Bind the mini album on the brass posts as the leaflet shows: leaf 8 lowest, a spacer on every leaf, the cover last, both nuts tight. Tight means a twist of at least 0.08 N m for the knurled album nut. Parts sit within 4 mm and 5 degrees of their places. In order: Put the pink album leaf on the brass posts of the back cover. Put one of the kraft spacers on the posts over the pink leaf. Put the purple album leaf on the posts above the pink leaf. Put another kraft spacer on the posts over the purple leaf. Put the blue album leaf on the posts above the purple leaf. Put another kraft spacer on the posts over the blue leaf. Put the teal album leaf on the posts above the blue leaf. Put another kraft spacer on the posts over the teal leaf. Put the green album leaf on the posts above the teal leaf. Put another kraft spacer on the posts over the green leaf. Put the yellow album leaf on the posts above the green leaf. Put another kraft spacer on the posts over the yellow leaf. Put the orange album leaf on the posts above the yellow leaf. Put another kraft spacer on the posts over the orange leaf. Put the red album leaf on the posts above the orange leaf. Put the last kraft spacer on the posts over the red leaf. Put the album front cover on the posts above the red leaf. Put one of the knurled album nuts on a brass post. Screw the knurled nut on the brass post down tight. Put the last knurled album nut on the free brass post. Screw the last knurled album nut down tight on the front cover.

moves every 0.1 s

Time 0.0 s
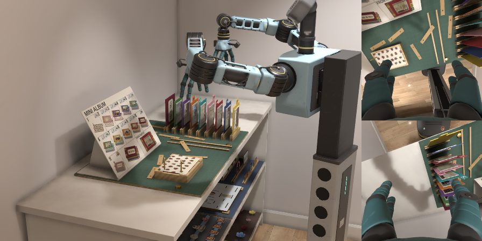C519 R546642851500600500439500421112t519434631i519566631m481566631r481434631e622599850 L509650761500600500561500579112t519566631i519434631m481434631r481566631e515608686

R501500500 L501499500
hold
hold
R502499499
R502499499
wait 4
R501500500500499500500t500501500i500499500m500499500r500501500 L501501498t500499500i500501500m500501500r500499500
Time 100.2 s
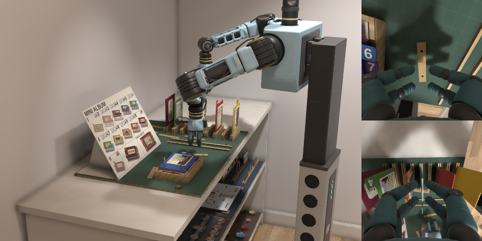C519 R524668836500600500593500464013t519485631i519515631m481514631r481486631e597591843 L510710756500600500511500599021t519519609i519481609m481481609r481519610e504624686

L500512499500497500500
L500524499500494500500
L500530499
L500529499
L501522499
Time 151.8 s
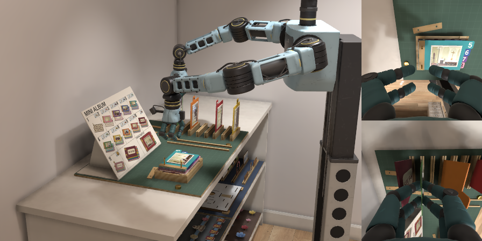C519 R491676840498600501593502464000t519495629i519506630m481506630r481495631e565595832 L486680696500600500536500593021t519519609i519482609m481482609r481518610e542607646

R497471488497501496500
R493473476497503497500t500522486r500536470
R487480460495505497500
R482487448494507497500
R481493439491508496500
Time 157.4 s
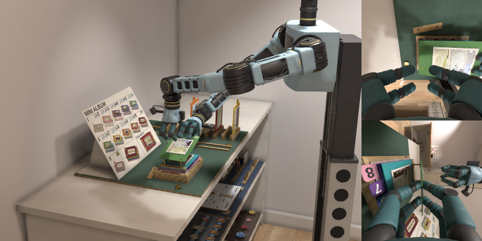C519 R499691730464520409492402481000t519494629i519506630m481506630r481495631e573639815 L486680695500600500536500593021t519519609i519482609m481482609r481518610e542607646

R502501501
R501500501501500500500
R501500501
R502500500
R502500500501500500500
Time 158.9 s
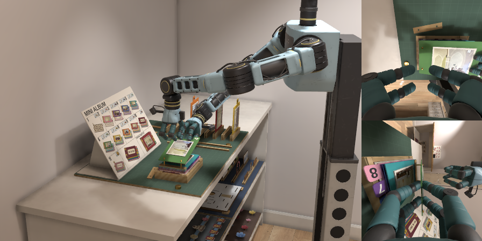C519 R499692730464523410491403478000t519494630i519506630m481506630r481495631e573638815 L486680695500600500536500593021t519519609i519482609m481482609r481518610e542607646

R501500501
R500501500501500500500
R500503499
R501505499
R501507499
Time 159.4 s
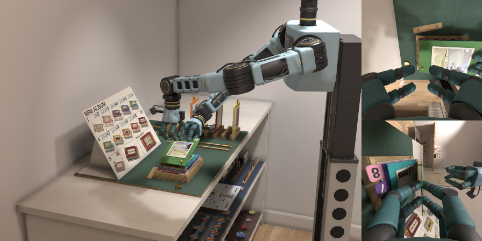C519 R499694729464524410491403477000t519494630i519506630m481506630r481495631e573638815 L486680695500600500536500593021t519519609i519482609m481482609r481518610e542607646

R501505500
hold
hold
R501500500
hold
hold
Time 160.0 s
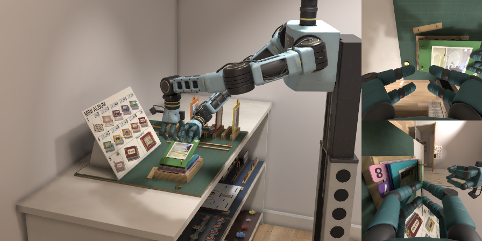C519 R499695729464524410491403477000t519494630i519506630m481506630r481495631e573639813 L486680695500600500536500593021t519519609i519482609m481482609r481518610e542607646

hold
R501503500
R501506500501500500500t500516491i500473482m500470478r500530478
R501507500505500498500t500505497i500490495m500489494r500511494
R501505500509500497500t500499500i500501500m500501500r500499500
R501503500511500496500t500497500i500503500m500503500r500497500
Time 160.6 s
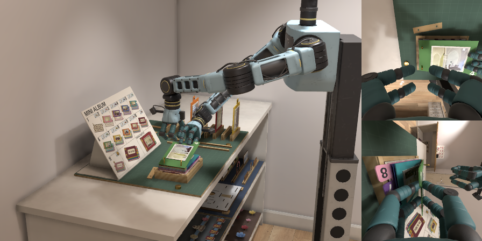C519 R499697730465529411489404473000t519493630i519507630m481507631r481493631e572638813 L486680695500600500536500593021t519519609i519482609m481482609r481518610e542607646

R502503501512500496500t500497500i500504500m500503500r500497500
R504504506
R505505512505500498500m500502500
R508506517t500501500m500501500
R509504520t500501500 L502499500
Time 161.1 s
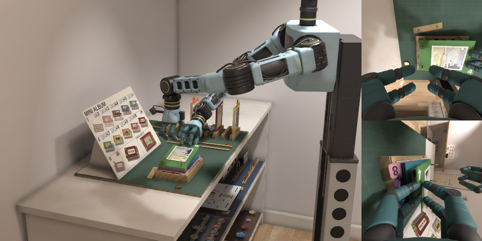C519 R500700733466540415485408463004t519490630i519510630m481510631r481490631e570634817 L486680695500600500536500593021t519519609i519482609m481482609r481518610e542607646

R510498522502500499500
R510491522504500498500t500499500i500501500m500502500r500498500
R507485517507500497500t500498501i500501501
R505481511510500496500t500497501i500502501r500497500
R503478506512499496500
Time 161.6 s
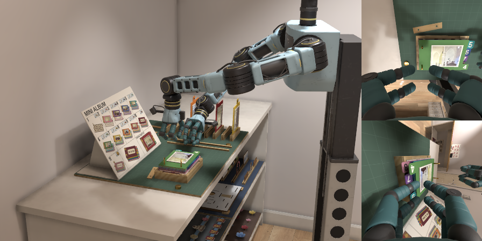C519 R503696741467547418482412457006t519489631i519512631m481512631r481488631e570626825 L486680695500600500536500593021t519519609i519482609m481482609r481518610e542607646

R502479504512499496500r500499500
R502485503509500497500
hold
hold
hold
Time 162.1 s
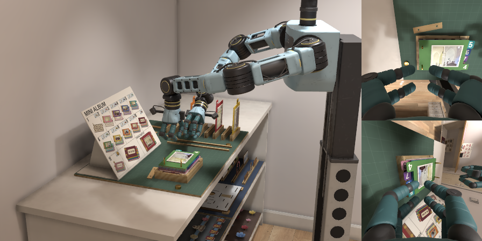C519 R504691742469557424479418447008t519488631i519512631m481512631r481487631e565614827 L486680695500600500536500593021t519519609i519482609m481482609r481518610e543607646

hold
R502486505502497501500t500498500i500502500m500502500r500498500 L503493488500495500500
R504472510503493502500 L505486476500490500500
R507460515506488504500 L507478461500484500500
R510458517508484505500 L509473451500481500500
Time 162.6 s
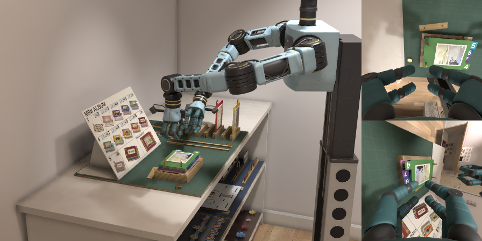C519 R505684745473559424484419443012t519486631i519514631m481514631r481486631e565606830 L487677689499600500527500596021t519519609i519482609m481482609r481518610e544605640

R511461517510480507500 L509469445500478500500
R510467516510479507500 L509468443500477499500
R510472516510478507500 L509468443500477499500
R510474515510479507500 L509468443500477499500
R511475515511478507500 L509467443500477499500
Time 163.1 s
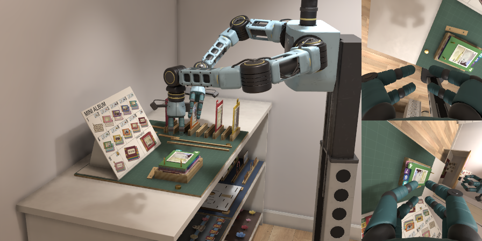C519 R509670752488567427511428431012t519486631i519514631m481514631r481486631e566592833 L490664665499600500495499600021t519519609i519482609m481482609r481518610e554600622

R511475514511478507500 L510467443500476499500
R511476515511478507500 L510467442499476499500
R510476514510479507500e504486502 L510467443499477500500
R510476514510479508500e506491504 L509467443499477500500
R510476515511479508500e506492504 L509467443500477500500
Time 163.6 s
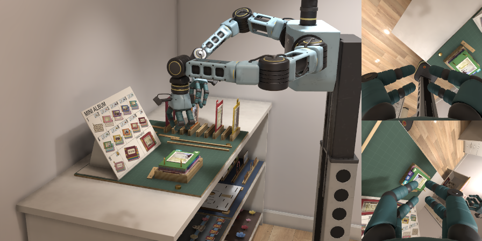C519 R513660758501577437540442429012t519486631i519514631m481514631r481486631e568584834 L493650641499600500461499592021t519519609i519482609m481482609r481518610e565595611

R511476515511478508500 L509468443500476499500
R511476515511478507500 L509468443500476499500
R511476515511478507500 L509468443499477499500
R510475514510479507500 L510468444499477500500
R511475514510479507500 L509469447499478500500
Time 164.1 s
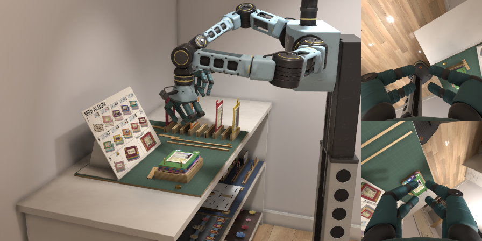C519 R518650765509587451567459438012t519486631i519514631m481514631r481486631e571578836 L497637616500600501432499574021t519519609i519482609m481481609r481518610e573591606

R511476514510479507500 L509471451499480500500
R512476515511478507500 L507477461499484499500
R512476515511478507500 L505483472499488500500
R511476515511478507500 L503490485
R511476515511479507500 L502495494499497500500
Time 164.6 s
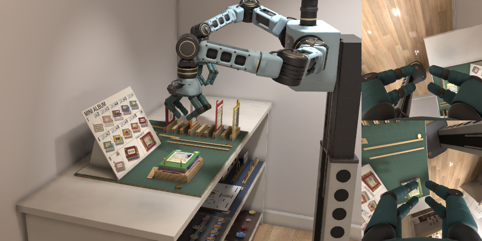C519 R522641771511594468587475457012t519486631i519514631m481514631r481486631e574572836 L499628600500600500417499556021t519519609i519482609m481481609r481518610e574589606

R512476515511479508500
R512476515511479508500
R512476515510478507500e509486500
R512477515510478507500 L502499501
R512477515511478507500
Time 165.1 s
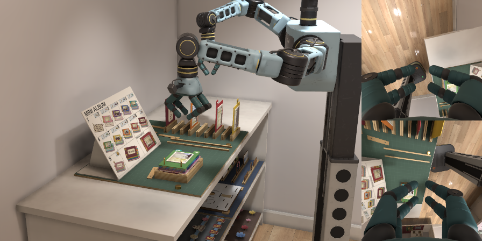C519 R526631777507599486598491483012t519486631i519514631m481514631r481485631e579567837 L499627600500600500417500556021t519519609i519482609m481481609r481518610e574589606

R512477514511479507500
R511480512509482506500
R509483510507486505500
R506490507505491503500
R503495504
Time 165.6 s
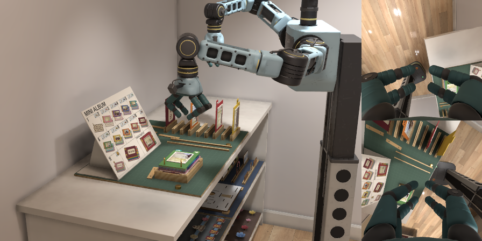C519 R530623782500600499600500507012t519486631i519514631m481514631r481485631e583564838 L499627600500600500417500556021t519519609i519482609m481481609r481518610e574589606

hold
hold
hold
hold
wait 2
R502500502 L501499503
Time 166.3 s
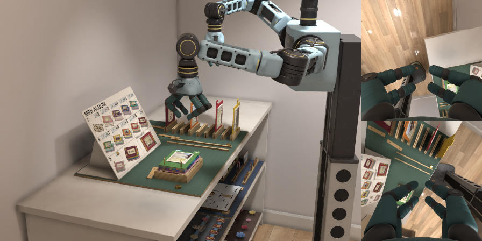C519 R530622783500600500600500508012t519486631i519514631m481514631r481485631e583564838 L499627600500600500417500556021t519519609i519482609m481481609r481518610e574589606

hold
hold
hold
L502498501
hold
hold
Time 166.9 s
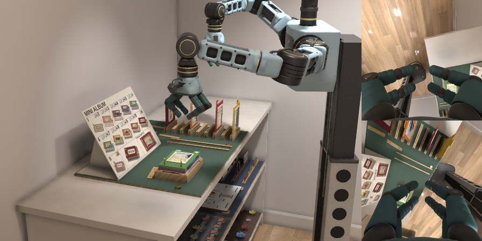C519 R530623783500600500600500508012t519486631i519514631m481514631r481485631e583564838 L499627600500600500417500556021t519519609i519482609m481481609r481518610e574589606

B500500498
B500500493
B501500486
B502499477
B502499469
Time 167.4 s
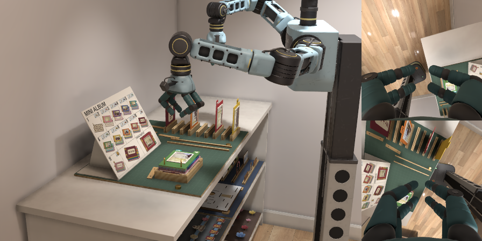C519 R533622788500600500600500503012t519486631i519514631m481514631r481485631e587564840 L492627607500600500420500560021t519519609i519482609m481481609r481518610e569589608

B503499462
B503499455
B504498449
B504498443
R502500501 B504498437
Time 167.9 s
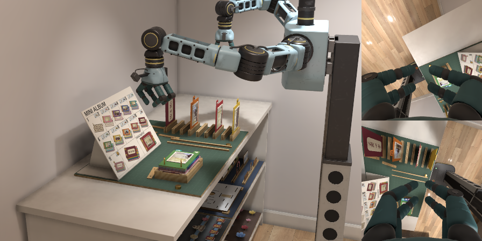C519 R544623805500600500599500485012t519486631i519514631m481514631r481485631e607564846 L471627635500600500433500574021t519519609i519482609m481481609r481518610e548589621

B505498431
B505498427
B505497423
B506497420
B506497418
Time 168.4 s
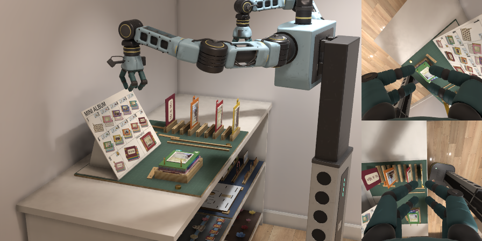C519 R568623827500600500591500458012t519486631i519514631m481514631r481485631e638564849 L450627685500600500456500590021t519519609i519482609m481481609r481518610e520589649

L502499501 B506498417
B506497416
B506497415
B505497416
B505498417
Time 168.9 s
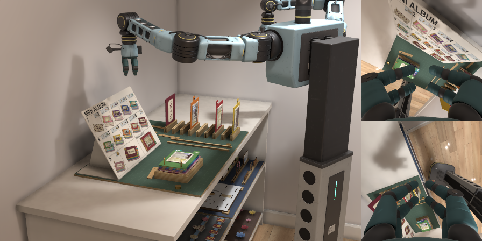C519 R600623843500600500573500432012t519486631i519514631m481514631r481485631e674564842 L444627744500600500486500599021t519519609i519482609m481481609r481518610e499589688

B506498419
B506497422
B505497427
B504498431
B504498435
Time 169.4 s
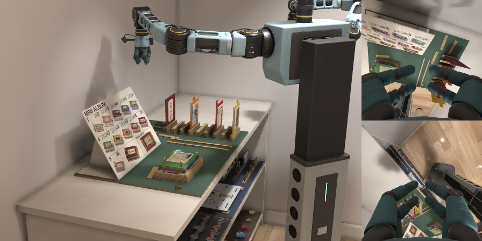C519 R631623847500600500551500414012t519486631i519514631m481514631r481485631e702564826 L454627795500600500514500599021t519519609i519482609m481481609r481518610e492589727

B504498441
B504499447
B504499453
B503499460
B502499468
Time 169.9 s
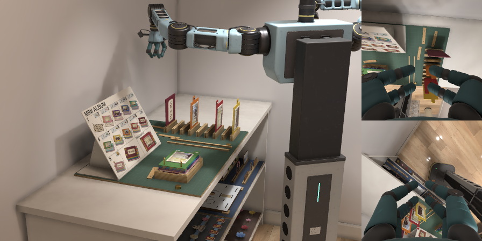C519 R651623846500600500535500406012t519486631i519514631m481514631r481485631e718564811 L467627826500600500531500595021t519519609i519482609m481481609r481518610e493589754

B502499475
B501499483
B500500491
hold
hold
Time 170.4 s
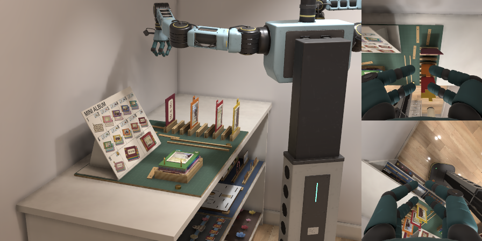C519 R656623844500600500531500405012t519486631i519514631m481514631r481485631e723564806 L472627833500600500535500594021t519519609i519482609m481481609r481518610e494589761

hold
hold
hold
hold
hold
hold
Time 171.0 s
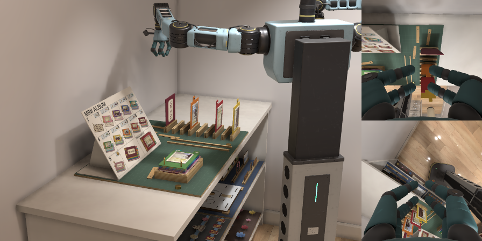C519 R656623845500600500531500405012t519486631i519514631m481514631r481485631e722564806 L471627833500600500535500594021t519519609i519482609m481481609r481518610e494589761

hold
R501503499e499503501 L501502499e501503502
R501508499e499508501 L501508499e501508502
R501515499e499516501 L502515499e501516502
R501522499e499522501 L502521499e500522502
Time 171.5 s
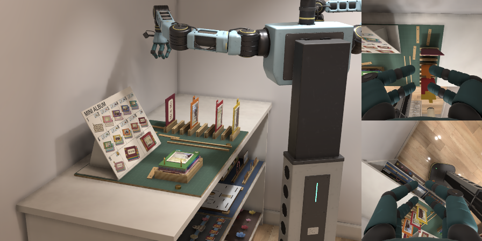C519 R656626845500600500531500405012t519486631i519514631m481514631r481485631e722567806 L471631833500600500535500594021t519519609i519482609m481481609r481518610e494591761

R501528499e499526501 L501527499e500526501
R501532499e500529502 L501531499e500528501
R501530499e500528502 L501530499e500528501
R502526499e500526501 L501526499e500526501
R502525499e499524500 L501524498e500525501
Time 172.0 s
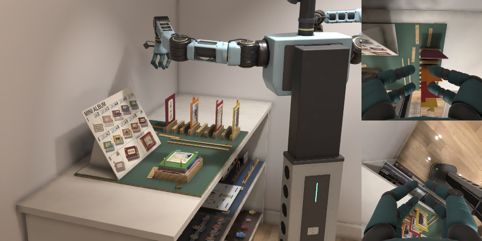C519 R656639845500600500531500405012t519486631i519514631m481514631r481485631e723578806 L471643833500600500535500594021t519519609i519482609m481481609r481518610e494603761

R502526498e499525500 L501524498e500525502
R501526499e499526501 L501525498e500526502
R501525499e499526501 L501525499e501526502
R501525499e499526501 L501525499e501526502
R501525499e499526501 L502525499e501526502
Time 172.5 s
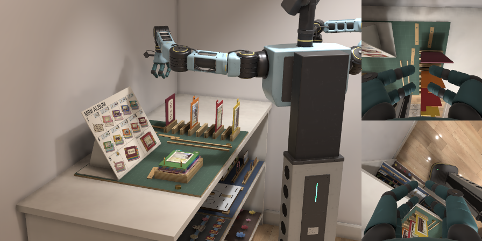C519 R656650845500600500531500405012t519486631i519514631m481514631r481485631e723589806 L471654833500600500535500594021t519519609i519482609m481481609r481518610e494614761

R501525499e499526501 L502525499e501526502
R501526499e499526501 L501525499e500526502
R501525499e499526501 L501524499e501526502
R501526499e499526501 L501524499e501526502
R501525499e499526501 L501525499e500526502
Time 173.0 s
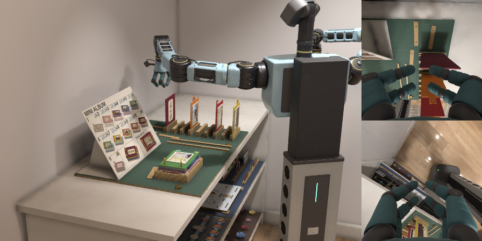C519 R656661845500600500531500405012t519486631i519514631m481514631r481485631e723600806 L471665833500600500535500594021t519519609i519482609m481481609r481518610e494625761

R501525499e499526501 L501524499e501525502
R501521499e499525500 L501521499e501525503
R501515499e499520500 L501514499e501520503
L501507499
hold
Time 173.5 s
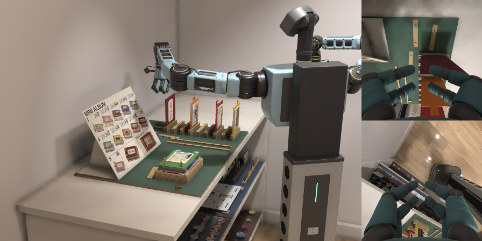C519 R656668845500600500531500405012t519486631i519514631m481514631r481485631e722609806 L471672833500600500535500594021t519519609i519482609m481481609r481518610e494634761

hold
hold
R501501499 L495511499
L489524499
L481538499
L475547498500501500500
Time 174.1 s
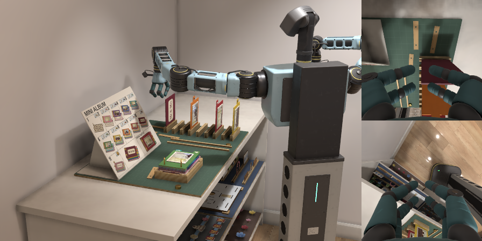C519 R656668845500600500531500405012t519486631i519514631m481514631r481485631e722610806 L468679833500600500535500594021t519519609i519482609m481481609r481518610e494636762

L472553498
L471555498
L473554498
L475550498501501501500
L483541498
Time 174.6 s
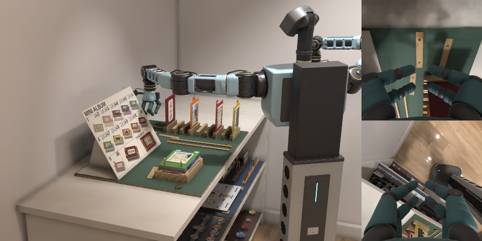C519 R656668845500600500531500405012t519486631i519514631m481514631r481485631e723610806 L456702833501600499536500593021t519519609i519482609m481481609r481518610e496642768

L490530498
L497517499
L500508499
hold
hold
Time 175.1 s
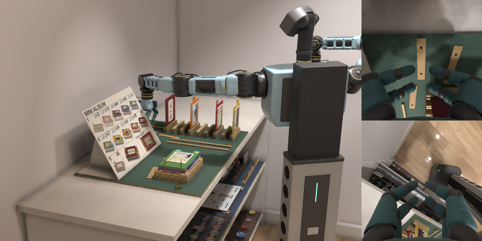C519 R656668844500600500531500405012t519486631i519514631m481514631r481485631e723610806 L453710832500600500537500593021t519519609i519482609m481481609r481518610e498645770

L501499499
hold
hold
R489500496 L503499489
R475500494 L505499479
R461500491 L506499469
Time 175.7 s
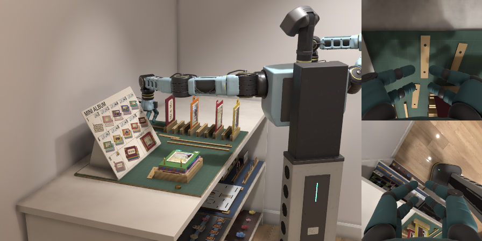C519 R651668844500600500531500405012t519486631i519514631m481514631r481485631e720608807 L454710829500600500537500593021t519519609i519482609m481481609r481518610e496645766

R454500489 L506499464
R458500490 L506499468
R468500493e473490511 L506499475
R482500496 L505498485
hold
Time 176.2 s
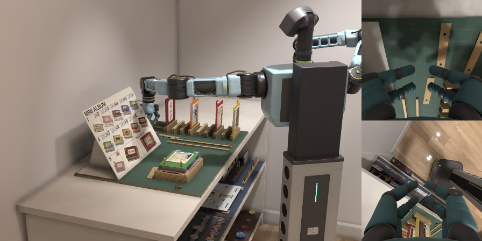C519 R637668841501600500531500405012t519486631i519514631m481514631r481485631e708604814 L456710818500600500537500593021t519519609i519482609m481481609r481518610e492643751

hold
hold
hold
B503498499
B513492497
B522487495
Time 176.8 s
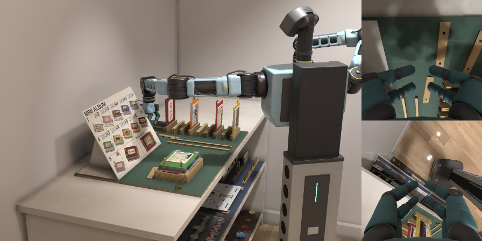C519 R637668842501600501531500405012t519486631i519514631m481514631r481485631e709603816 L457710819500600501537499593021t519519609i519482609m481481609r481518610e493643754

B524486494
B517490495
R500499497
hold
hold
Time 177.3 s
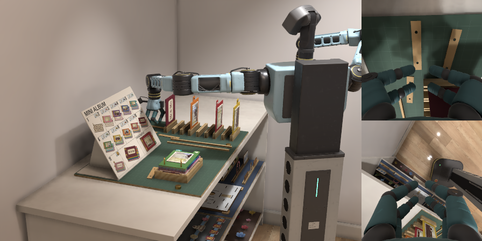C519 R642668851500600500530500405012t519486631i519514631m481514631r481485631e713603822 L462710831500600500538500592021t519519609i519482609m481481609r481518610e496643762

hold
hold
hold
hold
hold
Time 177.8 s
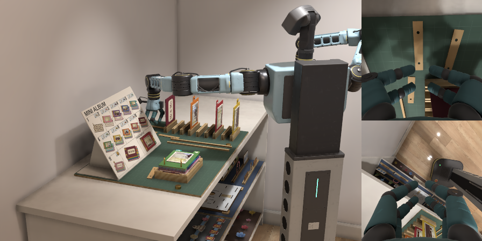C519 R642668851500600500530500404012t519486631i519514631m481514631r481485631e713603822 L461710831500600500538500592021t519519609i519482609m481481609r481518610e496643763

hold
hold
hold
L493496502
L484492504
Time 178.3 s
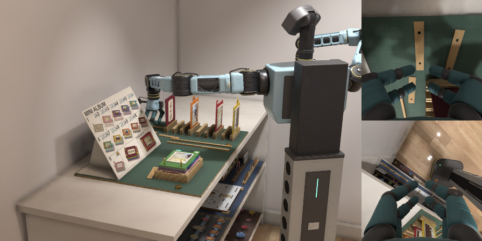C519 R642668851500600500530500405012t519486631i519514631m481514631r481485631e713603822 L461710830500600500538500592021t519519609i519482609m481481609r481518610e496643763

L476490506500499500500
L474492507
L481499505500499501500
L490506503
L497507500
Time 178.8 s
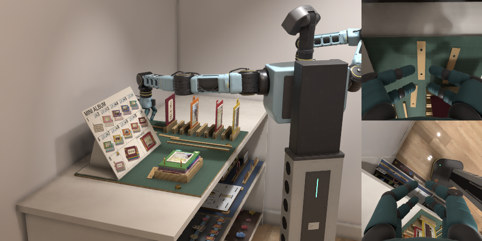C519 R642668851500600500530500405012t519486631i519514631m481514631r481485631e713603822 L452709833501600500537500593021t519519609i519482609m481481609r481518610e499644773

L500504499
hold
hold
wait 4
L502499500
hold
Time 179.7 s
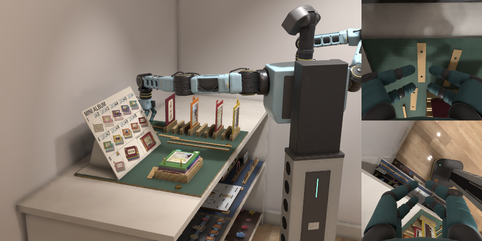C519 R642668850500600500530500405012t519486631i519514631m481514631r481485631e713603822 L451710833500600500537500593021t519519609i519482609m481481609r481518610e499645773

hold
hold
L501511499
L501523499
L501530499
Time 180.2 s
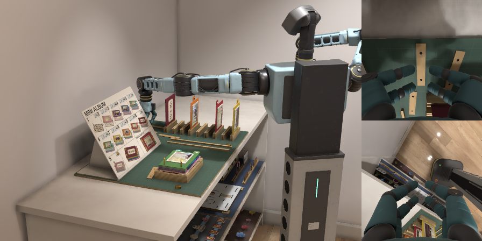C519 R642668850500600500530500405012t519486631i519514631m481514631r481485631e713603822 L451715833500600500537500593021t519519609i519482609m481481609r481518610e499646774

L501528498
L502521499
L501513499
L502506499
hold
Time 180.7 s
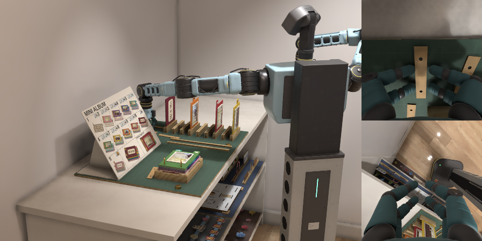C519 R642668850500600500530500405012t519486631i519514631m481514631r481485631e713603822 L451722833500600500537500593021t519519609i519482609m481481609r481518609e500649777

hold
Lr500501500
hold
L501500499
hold
Li500499501m500500501
L501500499t500497501i500503501m500503501r500497501
Lt500495500i500505500m500505500r500496500
Lm500505500r500495500
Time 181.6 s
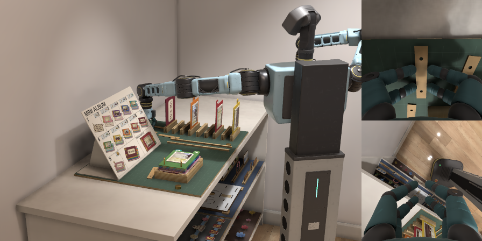C519 R642668850500600500530500405012t519486631i519514631m481514631r481485631e713603822 L451722833500600500537500593015t519516609i519485609m481484609r481516609e500649777

Lt500495500i500505500m500505500r500495500
Lt500495500i500502500m500505500r500495500
Lt500500499m500501500r500499500
Lt500498499i500504498m500504498r500496498
Lt500498498i500505497
Lr500496498
Li500504498
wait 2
L501497499
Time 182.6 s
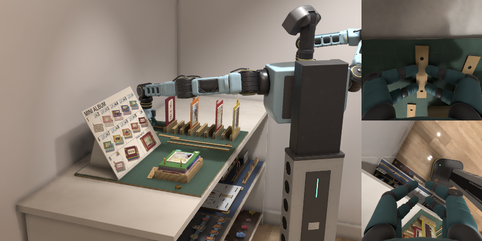C519 R642668850500600500530500405012t519486631i519514631m481514631r481485631e713603822 L451722833500600500537500593010t519513609i519487609m481487609r481513609e500649777

L501492499
L502486499
L505479499500502500500
L510468498501505499500
L514457498501509498500
